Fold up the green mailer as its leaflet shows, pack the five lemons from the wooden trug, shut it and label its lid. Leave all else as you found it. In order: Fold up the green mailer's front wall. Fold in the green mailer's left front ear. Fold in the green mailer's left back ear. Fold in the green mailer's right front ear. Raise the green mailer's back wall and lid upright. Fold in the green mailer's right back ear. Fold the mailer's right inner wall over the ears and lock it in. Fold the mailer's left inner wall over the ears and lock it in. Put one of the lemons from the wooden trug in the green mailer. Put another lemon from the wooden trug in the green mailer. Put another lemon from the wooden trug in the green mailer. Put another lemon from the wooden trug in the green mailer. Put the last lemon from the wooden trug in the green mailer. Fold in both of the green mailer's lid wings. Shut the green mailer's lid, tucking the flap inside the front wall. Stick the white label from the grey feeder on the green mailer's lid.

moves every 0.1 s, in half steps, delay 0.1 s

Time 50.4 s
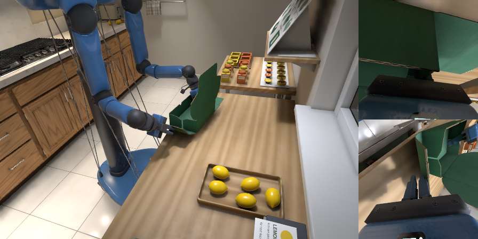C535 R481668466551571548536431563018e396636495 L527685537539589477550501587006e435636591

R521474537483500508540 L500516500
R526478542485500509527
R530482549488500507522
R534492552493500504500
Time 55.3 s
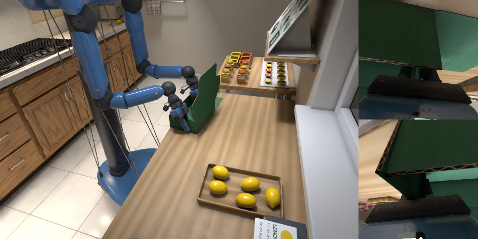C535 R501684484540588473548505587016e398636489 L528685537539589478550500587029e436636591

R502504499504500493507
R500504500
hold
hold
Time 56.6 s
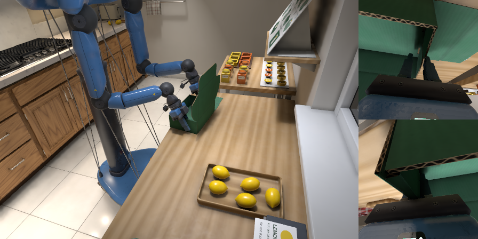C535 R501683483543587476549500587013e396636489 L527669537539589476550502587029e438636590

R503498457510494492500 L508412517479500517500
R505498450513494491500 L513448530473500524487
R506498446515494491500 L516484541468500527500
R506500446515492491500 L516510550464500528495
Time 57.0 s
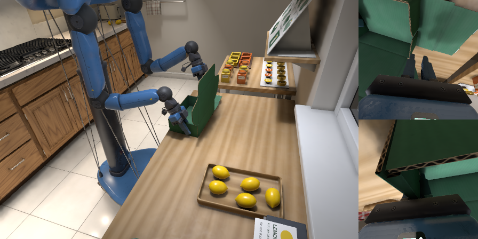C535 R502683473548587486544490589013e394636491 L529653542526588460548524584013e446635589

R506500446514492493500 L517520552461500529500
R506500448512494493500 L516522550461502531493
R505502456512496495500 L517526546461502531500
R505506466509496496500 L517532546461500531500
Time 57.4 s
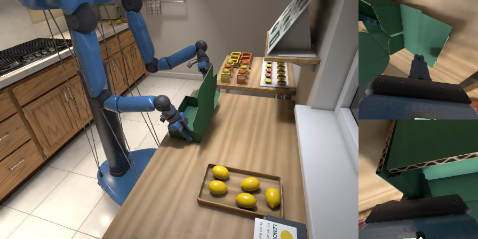C535 R503683462553585498538478590013e398636491 L533657553506576435539558571000e453634593

R503506482 L515542543461500531500
L510552532461500529500
R498506499 L498552499469500525500
L484544465479500517500
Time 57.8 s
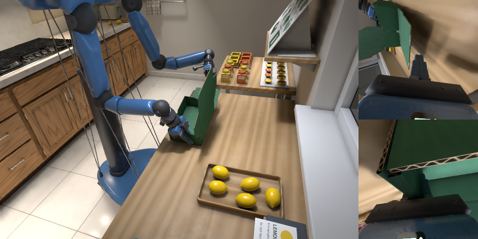C535 R504683459554584501537475590013e399636490 L535667561491552415523584550000e463631598

R498506499501500498500 L478534442491500510500
L477524440
L485512463
hold
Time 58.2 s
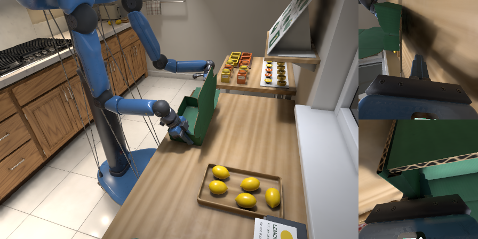C535 R503683458554584502537474589013e399636490 L531674550487546412517588544000e460632595

hold
hold
R499506504484498506500 L498488491514500495500
R500506506472500511500 L494474484528500489510
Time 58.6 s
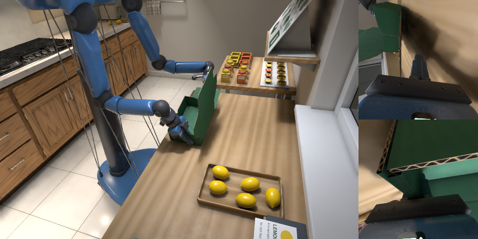C535 R503683458554584502537475589013e399636490 L531674550487546412517588544000e460632595

R501506504473500509500 L490478475530500487508
R501506504478500507500 L488486468530500487526
R499508504484500504500 L486484465528500489500
R499510502489500501500 L485478463523500490536
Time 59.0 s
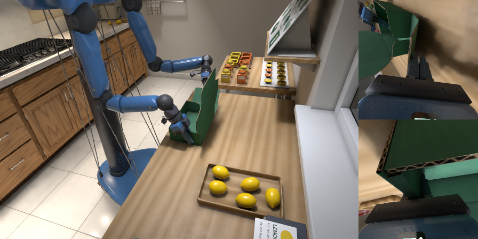C535 R504683459547587484538497593013e400636490 L529669544493568427526572564008e452634591

R499514502494500500500 L485474461520500493500
R499516502 L484474459518500494540
R499518502 L483478454516500494540
L483484448514500495536
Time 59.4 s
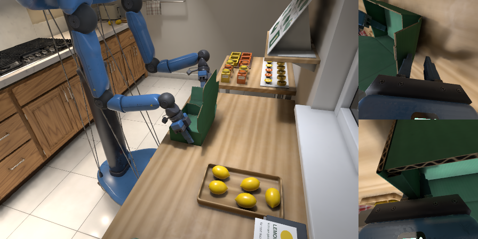C535 R504683459546587481538500593013e400636490 L525663535498578438529560575047e450634588

R498518499 L482490443509500498500
L480498441504500499500
L480512441501500498492
L482524443500500500484
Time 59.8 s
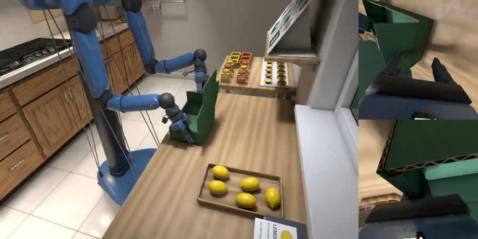C535 R504683459546587482538499593013e400636490 L520662523500582443531554578075e449634586

L486536453503498497500
R499518502 L493544463507496489484
L504546478515494483500
L513540489521494476492
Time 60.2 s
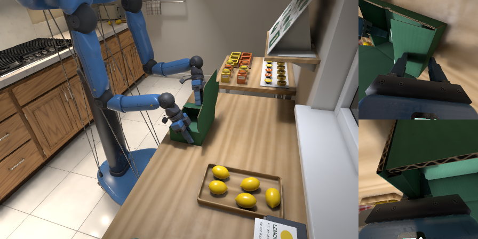C535 R504683459546587481538500593013e400636490 L518670514506584447532549581055e446635585

L516532496524494473500
L516528494525494476491
L518524496527496476493
L518520494528498479495
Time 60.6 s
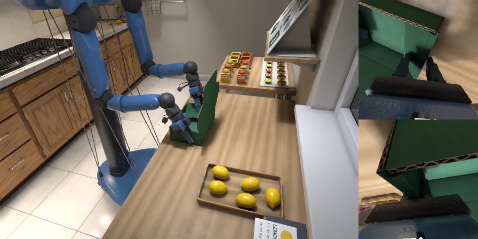C535 R504683459546587481538500592013e400636490 L520675514525590464535526590040e444635583

L517520498530498479500
L517518505530498479500
L518520509532500481500
L518522511531500483460
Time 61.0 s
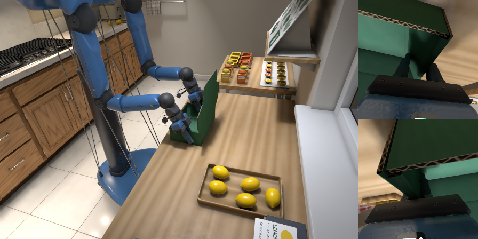C535 R504683459546587481538500592013e400636490 L523679514540590485536499593036e445634579

L513516507519500491500
L510514509
L510514511
hold
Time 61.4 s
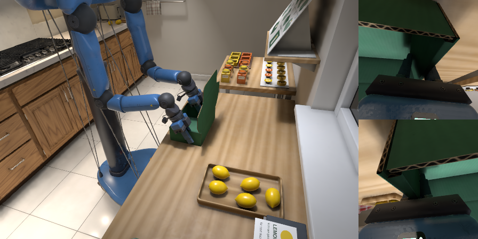C535 R504683459546587481538500592013e400636490 L525680514545589491537490592031e445634579

L508514508504496501500
L507514506499496502500
L507514506499498502500
L506514502497498503500
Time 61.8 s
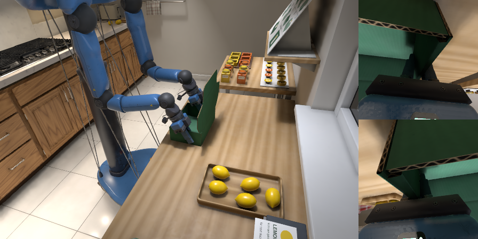C535 R504683459546587481538500592013e400636490 L525680515543589488537495593019e445634580

L504512499497498503500
L504512499497496503500
hold
hold
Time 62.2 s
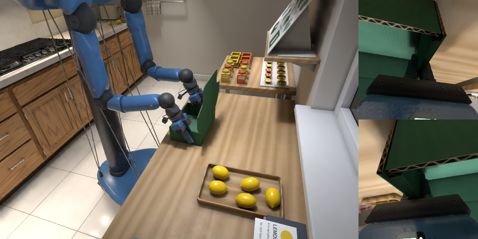C535 R504683459546587481538500592013e400636490 L525680515541590483537500593013e445635581

hold
R500512500501498498507 L509512496497500495507
R502506501 L514514493495502488500
R502504501 L514520493496502491500
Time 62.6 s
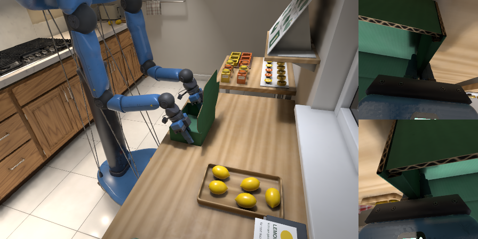C535 R504683459546587481538500592013e400636490 L525680515542589483538500593013e444635581

L509528496499500496507
R504504501499498498507 L504530499501498498507
L502530501502498499500
L501530502509500498507
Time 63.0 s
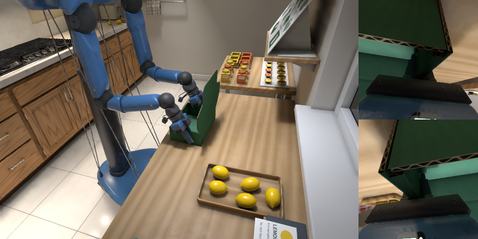C535 R504683459546587481538500592014e400636490 L527683515547586481539499592014e443635582

L503532505516498494500
L503536505519498492507
L503540503519496491507
L503540503515496491507
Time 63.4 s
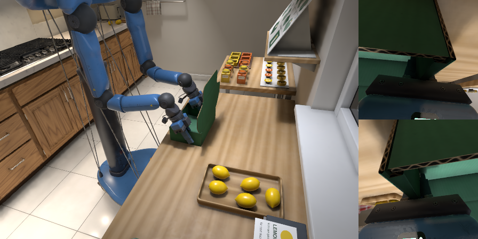C535 R504683459546587481538500592014e400636490 L527683515548587488540490591017e445634580

R504504501501498498516 L502536501510496494507
R504502501 L502522501505494495507
L501508498499494498511
R502502501 L501504496487496501500
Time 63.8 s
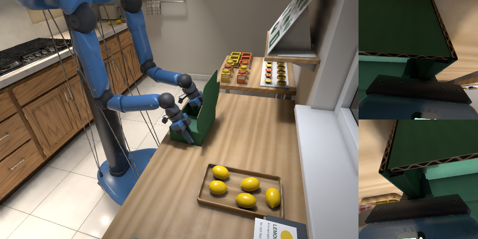C535 R504683459546587481538500593029e400636490 L527684516548587490540489591025e445635580

L500500494479496503500
R500502500 L501500498485496502500
L502502501
hold
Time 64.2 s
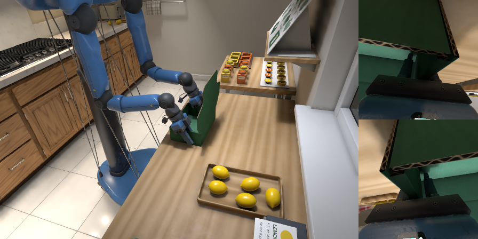C535 R504683459546587481538500593030e400636490 L527683514546587481539499592029e444635582

hold
R502448501 L500446500
R500396500500500500503 L499394502
R499392496499498502500 L500392506
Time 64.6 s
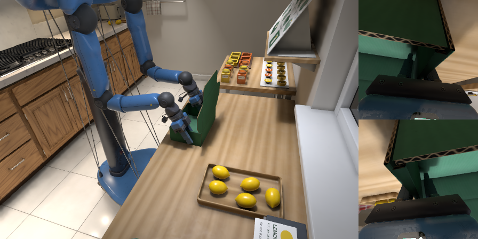C535 R504675459546587482537500593030e401636490 L527675514546587481538499592029e444635581

R500414484498496506513 L503414519498500499500
R499440450498492514500 L513440553499498498500
R498458415496484524515 L520464590499496498500
R498472390494478531500 L524480614497494495500
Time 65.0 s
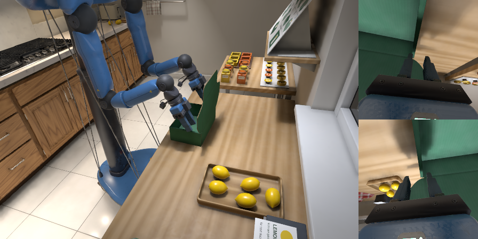C535 R504659454542589482534502594043e408636487 L528659521547586481538500593029e444635582

R495482379495474536500 L527486625498492493500
R494488374495476534500 L526492629500492494500
R494490381495480528500 L526494627500492494500
R495492426497490518500 L526496629498494493500
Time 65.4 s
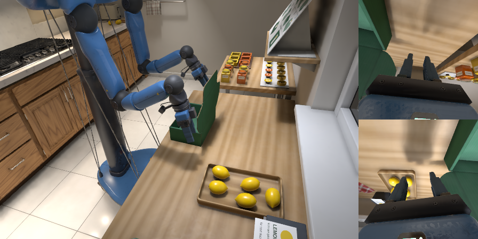C535 R503655428523596485514512598058e427631474 L534655547551584482533500594029e437636591

R498496475498498506500 L524498620499496496500
L515500576501496498500
L504500526
hold
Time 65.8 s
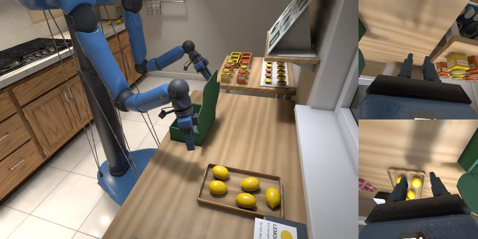C535 R502654419516598485509514599058e432628468 L539655571555582483530500595029e433636593

L501500498
hold
B500496503
R499500502 B498490509
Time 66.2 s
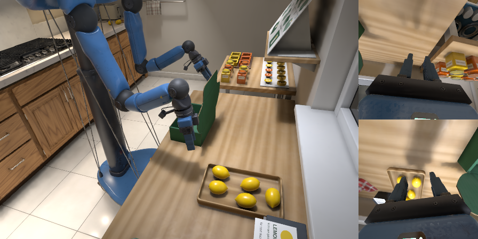C535 R502654418516598485509514599058e432628469 L539655571555582483530500595029e433636593

B497482515
B496475520
B495468526
B494463531
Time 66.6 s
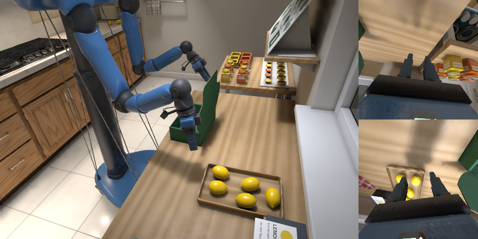C535 R505654417517597486504514599058e432628461 L533655571555582486525500597029e425636585

B494458535
B494453539
B493450541
B493448543
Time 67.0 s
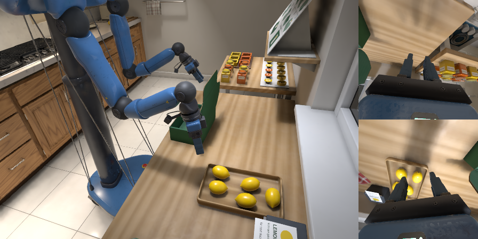C535 R511654411519597488492514599058e434628447 L522655568557582492513500599029e412636569

B493447544
B493446545
R500500500 B492447544
B493450542
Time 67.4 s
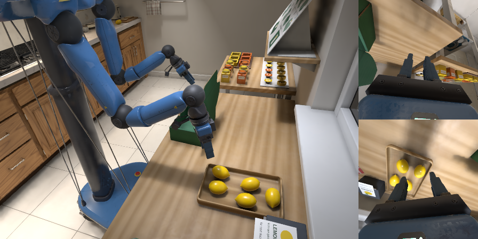C535 R518654406520598490481514597058e436628434 L510655563557582499501500600029e402636554

B493453539
B494456536
B494461533
B495466528
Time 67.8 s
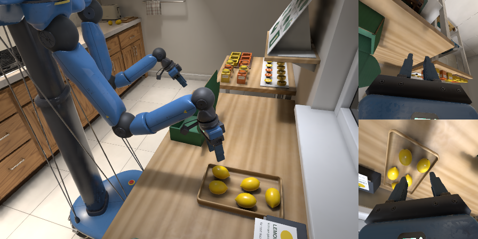C535 R526654402521598493468514594058e442628417 L497655556557582507488500599029e391636530

B496473522
B497480517
B497487511
B498494505
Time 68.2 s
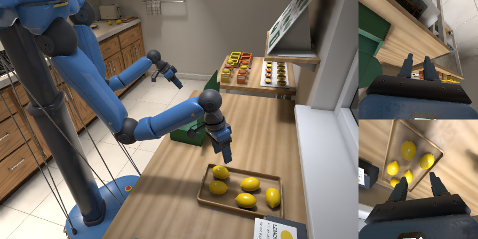C535 R530654400521598495462513592058e445628412 L492655552556582511482500598029e388636522

hold
hold
hold
hold
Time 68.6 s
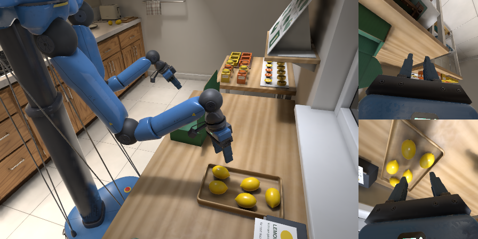C535 R531654401521597494461514591058e445628411 L491655552556582511481500598029e388636521

hold
R487526470508510502505
R475552446514520504507
R474566441515524504500
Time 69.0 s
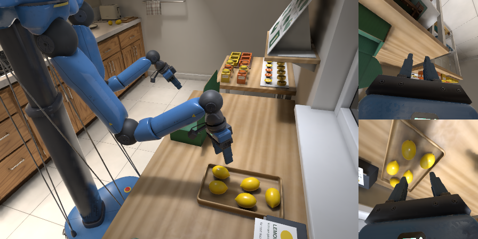C535 R529658396520598497466510594058e443629409 L491655552556582511481500598029e388636521

R479570453515522506500
R487576472511514505500
R494576490504506501497
R498566499
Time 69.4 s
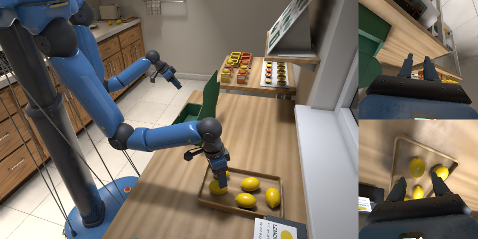C535 R525674388517599504479499598065e439630406 L491655552556582511481500598029e388636521

R500548500500500500497
R498526499500500500497
hold
R500498500499500498497
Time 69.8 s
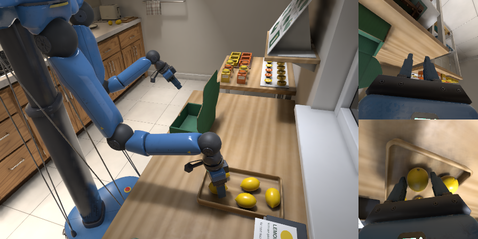C535 R525683388517599504479499598062e438630407 L491655552556582511481500598029e388636521

hold
R499500502500500500497
hold
R500500500500500500497
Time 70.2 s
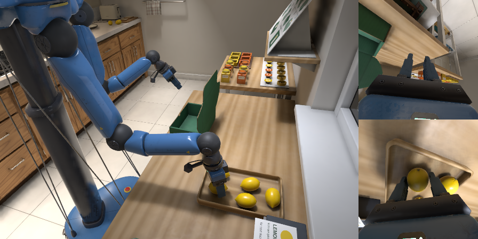C535 R525683388517598504479500598056e438631407 L491655552556582511481500598029e388636521

hold
R498498499500500500497
hold
R500500500500500500497
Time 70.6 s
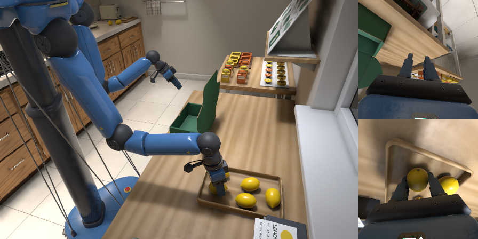C535 R525683388517598504479500598050e438631407 L491655552556582511481500598029e388636521

hold
R500482500501502498497
R496440501500504494500
R482410506497506487497
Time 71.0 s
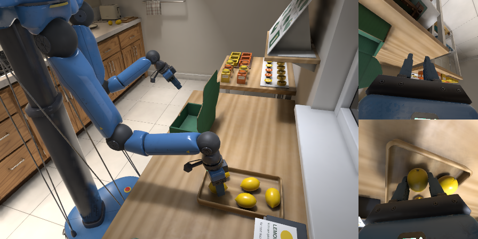C535 R525680388519598504480500598048e437631407 L491655552556582511481500598029e388636521

R455416521495514480497
R426434538495522478497
R405450556499526481497
R400464575501524488497
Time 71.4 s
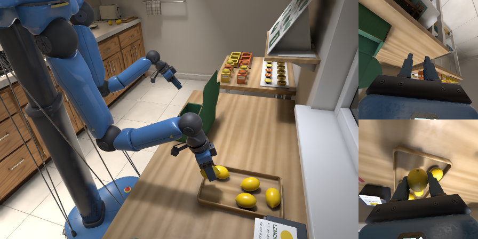C535 R513663394533594497493505600048e417636413 L491655552556582511481500598029e388636521

R410474596504520493497
R427480613508516494497
R440486625509512496497
R453490630511508497497
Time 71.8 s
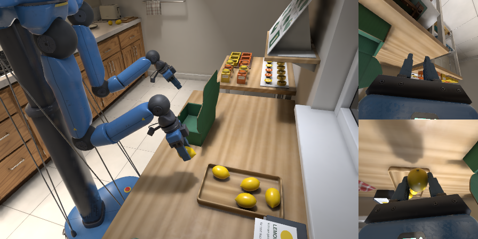C535 R495657416538592495508502600047e398636414 L491655552556582511481500598029e388636521

R462492635513504497497
R472494639513504497497
R486498641513508497497
R502504641511512497497
